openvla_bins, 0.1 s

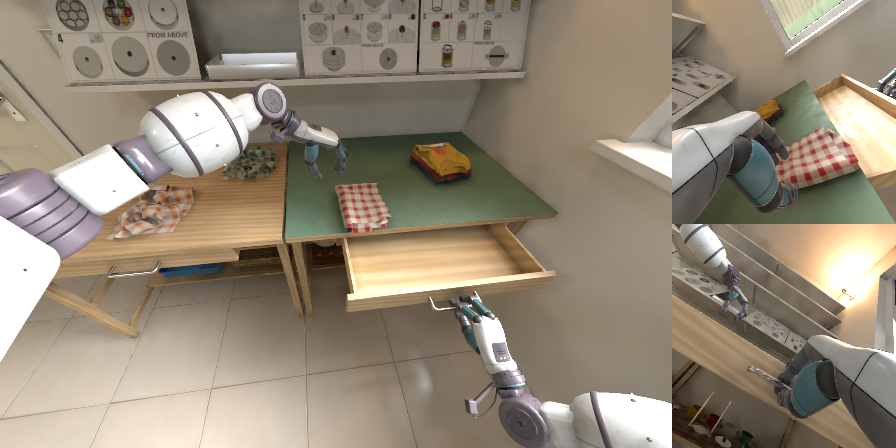R 348 234 642, -13 -33 94, -5 -94 -34, 0, tips 22 55 151, 32 65 154, 6 62 151. L -22 -163 699, 14 65 74, -94 33 -12, 42, tips 21 -27 153, 30 -89 155, 6 -90 155. Base. Head -9 46. Camera 1322, 0 -70 -72

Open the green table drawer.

128 129 127 128 128 128 0 128 128 128 128 128 128 128 128 128 128 128 128 128 128 128 91 128 128 128 128 128 128 128 128 128 128 128 128 128 128
